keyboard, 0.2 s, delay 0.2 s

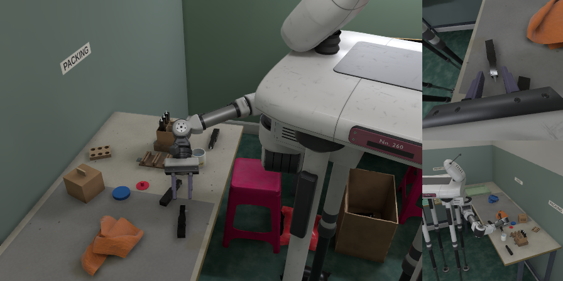R -107 865 924, 2 62 -79, -100 0 -3, 38. Base. Camera 915, -1 57 82, 100 2 0

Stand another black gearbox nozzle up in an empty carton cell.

> a1 f16 s1
